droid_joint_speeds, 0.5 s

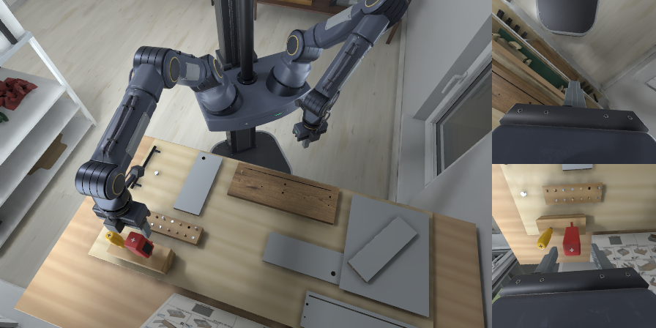R joints 15 37 -24 46 -3 81 4, 545 -532 271, 10 -8 -99, 60 80 0, 65. L joints 2 38 30 119 -52 49 -114, 369 83 89, 1 -1 -100, 0 100 -1, 0. Torso joints 559. Base. Camera 867 -335 988, -48 17 -86, 36 93 -2

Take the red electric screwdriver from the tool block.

[0.10, 0.12, 0.01, -0.16, 0.05, 0.01, 0.00, 0.41, 0.00, 0.00, 0.00, 0.00, 0.00, 0.00, 0.00, 1.00, 0.000, 0.000, 0.000, 0.000]
